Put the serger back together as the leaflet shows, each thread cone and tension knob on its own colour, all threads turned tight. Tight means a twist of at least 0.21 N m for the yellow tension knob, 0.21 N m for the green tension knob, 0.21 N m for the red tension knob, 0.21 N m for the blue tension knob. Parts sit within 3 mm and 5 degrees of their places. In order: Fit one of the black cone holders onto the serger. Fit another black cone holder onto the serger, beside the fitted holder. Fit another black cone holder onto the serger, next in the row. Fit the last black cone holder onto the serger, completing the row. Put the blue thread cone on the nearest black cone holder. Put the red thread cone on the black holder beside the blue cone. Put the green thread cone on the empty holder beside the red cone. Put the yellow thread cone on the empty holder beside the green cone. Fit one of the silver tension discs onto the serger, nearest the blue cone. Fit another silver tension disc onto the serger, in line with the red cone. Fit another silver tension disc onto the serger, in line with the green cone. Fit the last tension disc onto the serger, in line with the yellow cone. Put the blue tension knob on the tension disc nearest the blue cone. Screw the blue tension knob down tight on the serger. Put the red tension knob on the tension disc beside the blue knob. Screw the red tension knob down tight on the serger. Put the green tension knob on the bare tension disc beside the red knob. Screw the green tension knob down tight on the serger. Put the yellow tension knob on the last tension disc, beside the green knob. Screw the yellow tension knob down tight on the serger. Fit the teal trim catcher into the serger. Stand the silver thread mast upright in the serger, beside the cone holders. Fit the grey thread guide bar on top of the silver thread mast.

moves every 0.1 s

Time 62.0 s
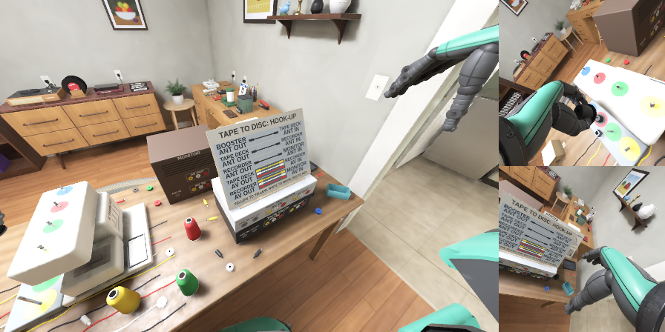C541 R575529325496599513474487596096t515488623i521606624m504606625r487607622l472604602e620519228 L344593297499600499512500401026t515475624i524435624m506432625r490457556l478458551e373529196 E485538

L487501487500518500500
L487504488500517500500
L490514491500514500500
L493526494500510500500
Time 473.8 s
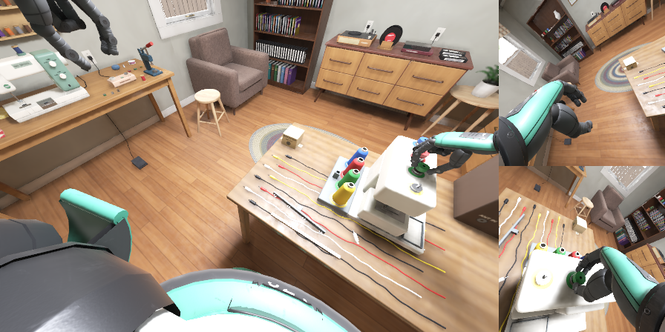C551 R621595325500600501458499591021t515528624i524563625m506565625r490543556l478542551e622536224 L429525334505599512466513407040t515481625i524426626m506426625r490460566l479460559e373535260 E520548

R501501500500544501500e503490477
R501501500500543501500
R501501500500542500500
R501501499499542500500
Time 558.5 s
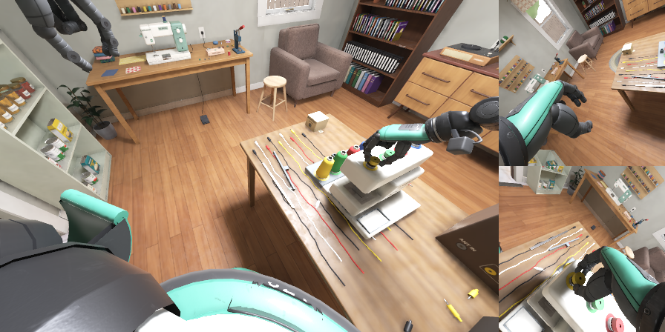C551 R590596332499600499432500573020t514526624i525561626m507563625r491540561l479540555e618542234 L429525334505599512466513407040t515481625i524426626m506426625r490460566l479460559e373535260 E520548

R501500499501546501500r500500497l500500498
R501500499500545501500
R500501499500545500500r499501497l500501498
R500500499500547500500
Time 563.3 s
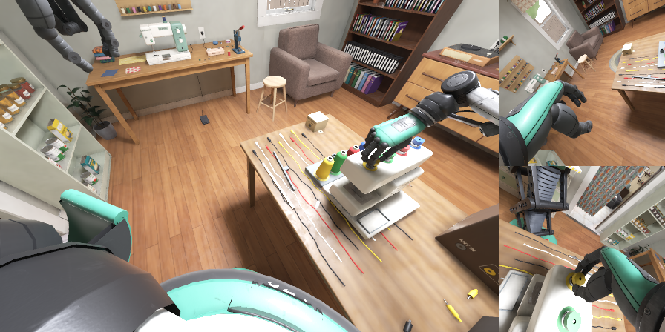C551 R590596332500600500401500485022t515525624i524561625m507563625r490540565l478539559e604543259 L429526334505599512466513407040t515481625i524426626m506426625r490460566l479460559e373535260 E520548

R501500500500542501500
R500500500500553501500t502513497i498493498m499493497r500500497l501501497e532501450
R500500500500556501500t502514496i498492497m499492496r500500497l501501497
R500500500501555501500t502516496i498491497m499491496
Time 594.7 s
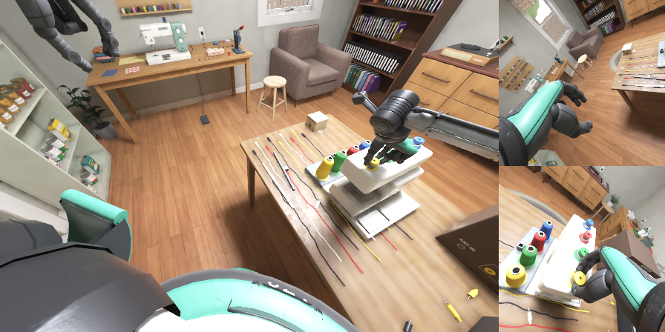C551 R590597332499600500595501530030t516522624i524566625m506568626r490543556l478541551e610540252 L429526334505599512466513407040t515481625i524426626m506426625r490460566l479460559e373535260 E520548

R500499501500473500500t499502500r500499504l501498505e513494480
R500499500500458500500r500498507l501498505
R500500499500449500500l500499503
R499499499501447500500r500500503l500500502e517495461
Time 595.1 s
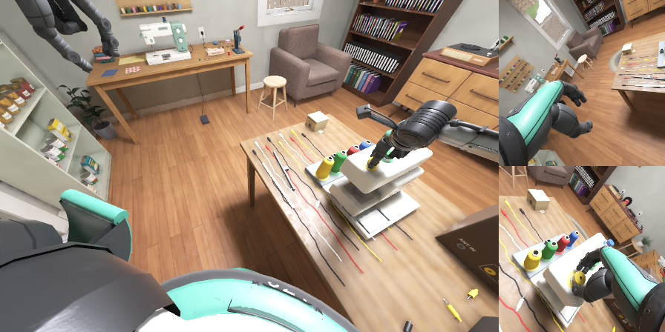C551 R590597332499600498561502580030t516524624i524569625m506569626r490541563l479539556e616539240 L429525334505599512466513407040t515481625i524426626m506426625r490460566l479460559e373535260 E520548

R499499500501447500500r500500502l500500502
R499499500501448500500t499501500i500499500m500499500r500499503l500500503
R500499500501457500500t499505500i500495500m500494500
R500499500501469500500
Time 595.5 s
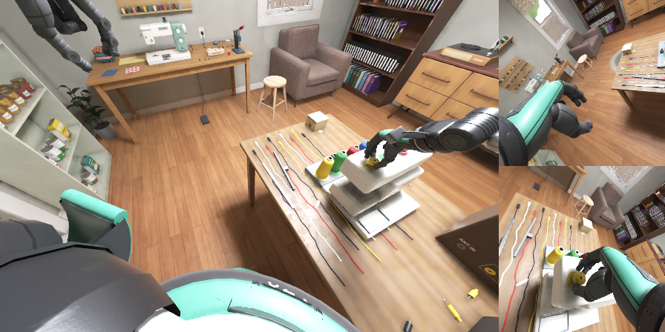C551 R590597332500600499498501600025t515526625i524566626m506566626r490540566l478539559e620537230 L429525334505599512466513407040t515481625i524426626m506426625r490460566l479460559e373535260 E520548

R500499500501482501500t500501500i500495500m500494500
Ri500494500m500500499
Ri500494500m500500499
Rt500507498i499498499m500496498
Rt500513497i499497498m500492498r500500498l501501498
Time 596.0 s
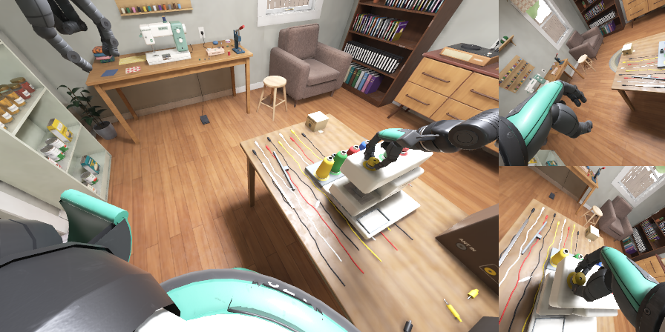C551 R589597332499600500488500599023t516526625i524562626m506564625r490540566l478539559e620537229 L429525334505599512466513407040t515481625i524426626m506426625r490460566l479460559e373535260 E520548

Rt500516496i499496498r500500497
R501499500t500514497i499495498l501501497
R502499500r500500497
Rm500492497r500500497l500500498
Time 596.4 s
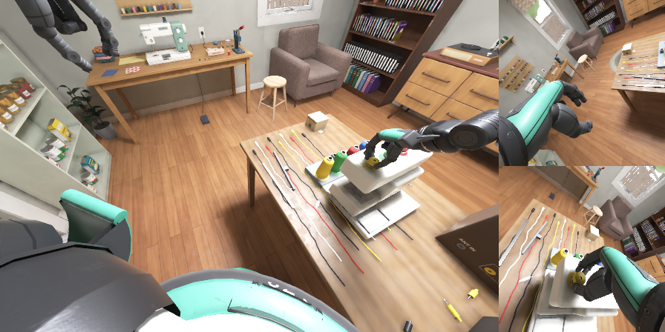C551 R590597332499600500488500599021t516527625i524563625m506564626r490540562l479540556e621537229 L429525334505599512466513407040t515481625i524426626m506426625r490460566l479460559e373535260 E520548

Rt499514496i499494498r500500497l500500498
Rt499516496i499493498m500491497r500500497l500500498
Rt500517495i499492498m499490496r500500497l500501498
R501499500500502500500t500518495l500501498
R501499499500508500500r500501498l500501498e500495501
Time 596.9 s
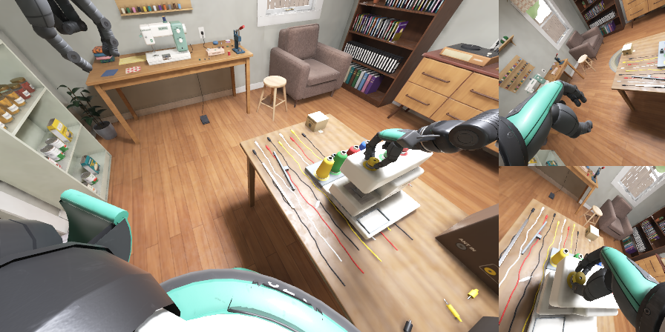C551 R590597332499600500488500599021t517527625i524562625m506564626r490540559l479541553e621538229 L429525334505599512466513407040t515481625i524426626m506426625r490460566l479460559e373535260 E520548

R501498499500518500500r500501498l500501498
R501498499500534500500e497506508
R501499500500547500500
R501499500500553500500t499517495m500489496r499501499
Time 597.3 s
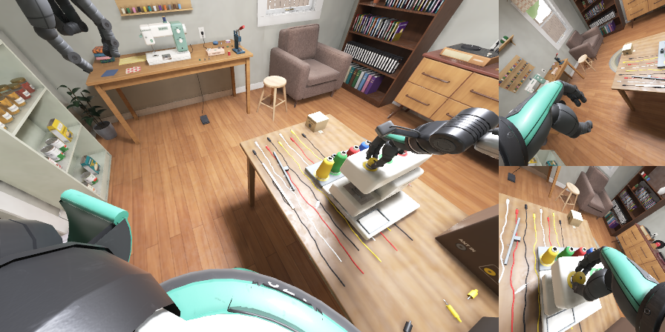C551 R590597332499600499523501597020t516528624i525562625m506564626r490541557l478542551e619539232 L429526334505599512466513407040t515481625i524426626m506426625r490460566l479460559e373535260 E520548

R502498499500554499500
R502499499500554499500e483504539
R502499499500550500500r500502499e481499539
R502498498500537500500t500515496i498494498m499490496
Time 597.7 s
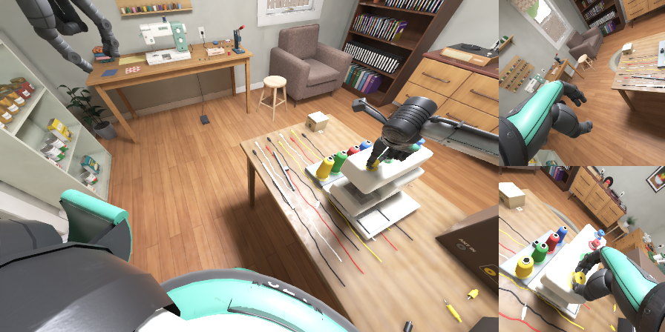C551 R590597332499600501589501546021t515528624i525562625m507564626r490542556l478542551e613541247 L429526334504599512466513407040t515481625i524426626m506426625r490460566l479460559e373535259 E520548

R501498498499522499500t501511497i499496498m500493497r500501500
R501498497499511500500t501504499i500499499m500498499r500499500
R501498497500506500500t501500500i500501500m500501500
Rt501499500i500502500m500501500r500499500
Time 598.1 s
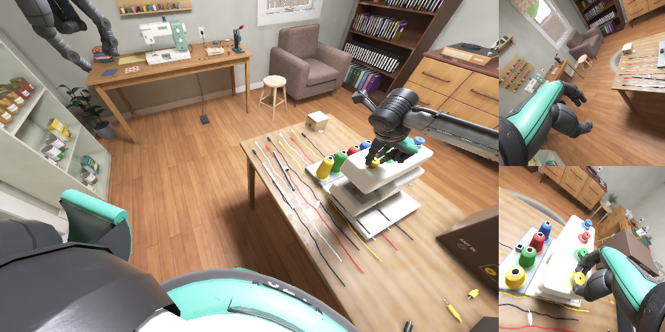C551 R590597332500600500597500526023t515526625i525563625m507565626r490542556l478542551e610541252 L429525334505599512466513407040t515481625i524426626m506426625r490460566l479460559e373535260 E520548

Rt501499500i500502500m500502500
Rt500499500i500502500m500503500
Rt500497499i500503500m500504500
hold
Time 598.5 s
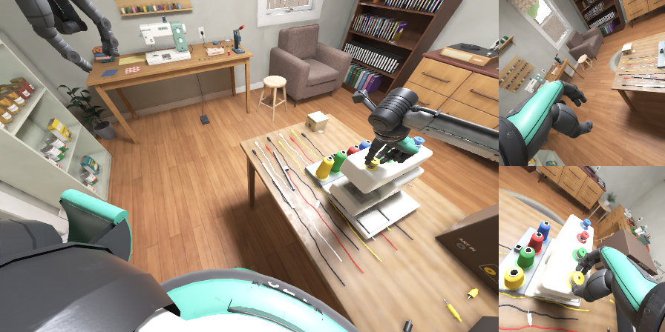C551 R590596332500600500597500524028t516524625i525566625m507568626r490542556l478542551e610541252 L429525334505599512466513407040t515481625i524426626m506426625r490460566l479460559e373535260 E520548

Rt500499500i500503500r500499502l500499501
Rt500502500i499502500r500499504l500500503
R499501500l500499504
Rm500499499r500499506
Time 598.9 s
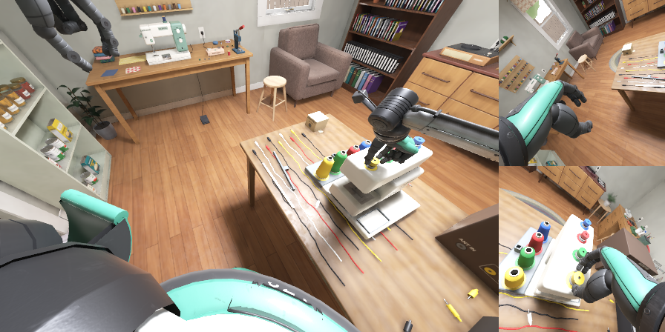C551 R590596332500600500597500525031t516524624i524569625m507570626r490541559l478541554e610541252 L429525334505599512466513407040t515481625i524426626m506426625r490460566l479460559e373535260 E520548

Rl501498505
Rr500500504l501498503
Rr500500502l501499503
R500500500500495500500r500500502
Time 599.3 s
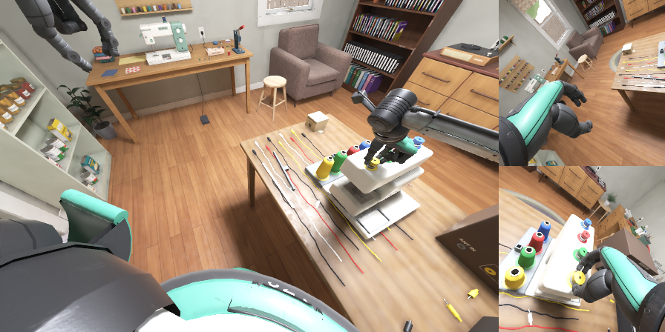C551 R590597332500600500597500525030t516524624i524569625m507569625r490540564l479539558e609541252 L429525334505599512466513407040t515481625i524426626m506426625r490460566l479460559e373535260 E520548

R501500501500487500500
R501501501500474500500l500500501
R500500500500459500500e518492469
R500500499499449500500
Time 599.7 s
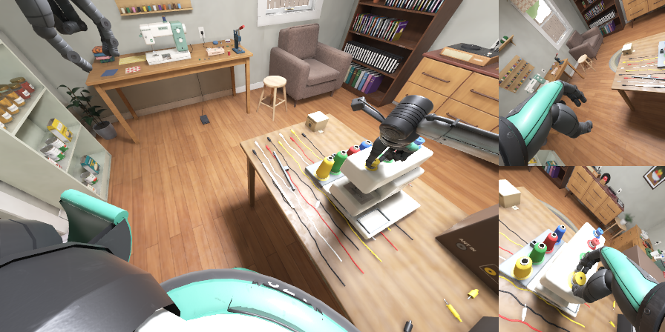C551 R590597332500600500582500558030t516524624i524569625m507569625r490540566l479539559e614540245 L429525334505599512466513407040t515481625i524426626m506426625r490460566l479460559e373535260 E520548

R500499499500446500500
R499500499500446500500
R499499500500447501500e509493474
R500499500501455501500t499504500i500496500m500496500
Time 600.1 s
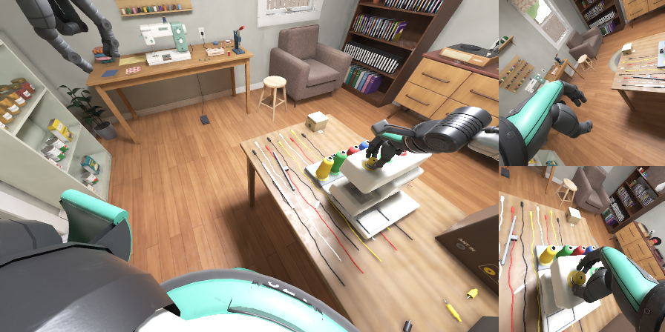C551 R589597332500600498518502598030t516524624i524569625m507569625r490540566l479539560e620538232 L429526334505599512466513407040t515481625i524426626m506426625r490460566l479460559e373535260 E520548

R501498501501468501500
R500499500501481501500t500501500i500495500m500495500
Rt500499500i500495500m500495500
R500500500500498500500i500495500m500501500
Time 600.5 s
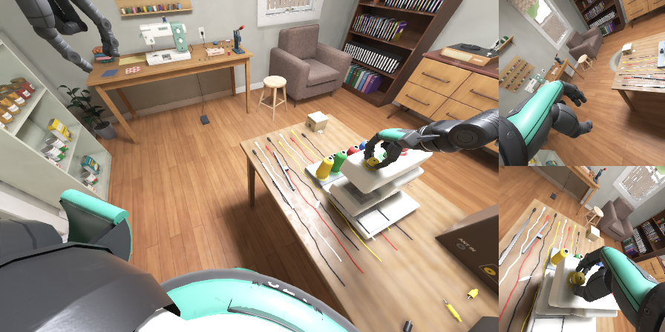C551 R590597332500600500486500599024t516525625i524564625m507565626r490540566l479539560e620537229 L429525334505599512466513407040t515481625i524426626m506426625r490460566l479460559e373535260 E520548

Ri500495500
Rt500507499i499498499m499497499
R500499499500504500500t501515497i499495498m499492498r500500498l500500498e500495501
R499499499500512500500t501520495i498493497m499490497r500500497l501500497
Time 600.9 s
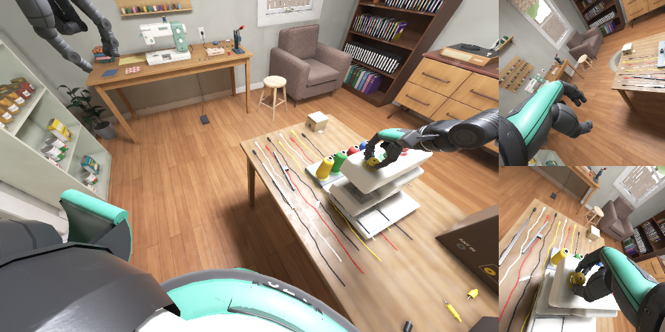C551 R590597332500600499487501599022t515526624i524562625m506564625r490540566l479539559e620537229 L429526334505599512466513407040t515481625i524426626m506426625r490460566l479460559e373535260 E520548

R498498499500521500500t502523493i498490497m500489496
R499498500500531500500t504526491i498488496m500487494r500500497l501501497
R500498500501537500500t506529489i498486495m499484493r500500497
R500498500501539500500t508532487i497485494m499482491l500500498
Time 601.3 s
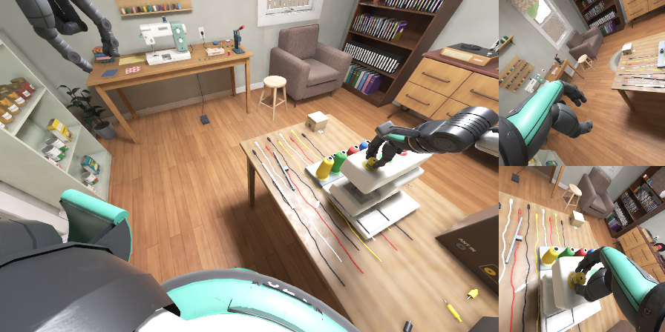C551 R589597332500600499527501596020t511528624i524561625m507565626r490540562l479540555e619537232 L429526334504599512466513407040t515481625i524426626m506426625r490460566l479460559e373535260 E520548

R501498500501534500500t510536484i496483493m499479490r500500497l500500498
R501498500500527500500t511537483i496482492m499478489l500500498
R501498500500518499500t513537483r500501497l500501498
R501498499500509499500i497483493l500501498
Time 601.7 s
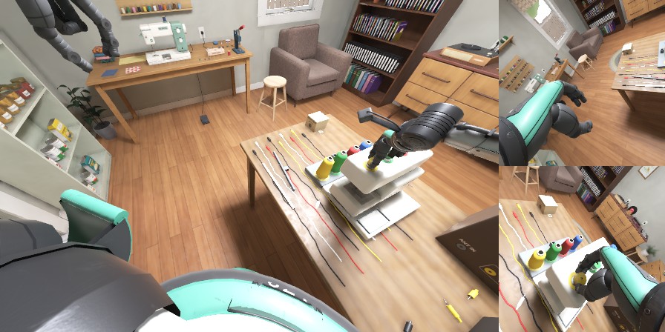C551 R589597332500600500562500578019t511529624i523559624m509565626r490540558l479540553e617538239 L429526334505599512466513407040t515481625i524426626m506426625r490460566l479460559e373535260 E520548

Re499496503
Rt512537482m496477488r499501499l500501499
hold
Rt512536483m498476488r500501499l500501499
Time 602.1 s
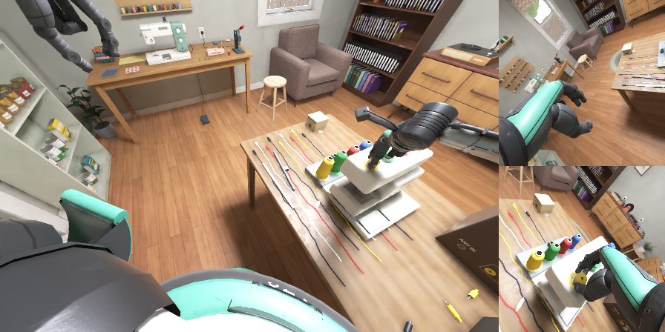C551 R589597332500600500564500577018t514530624i524560625m504565626r490541557l478541551e617537239 L429526334505599512466513407040t515481625i524426626m506426625r490460566l479460559e373535260 E520548

R503499499500504500500
R504500499500512500500
R503501500500518500500r500502499
R502501500500520500500
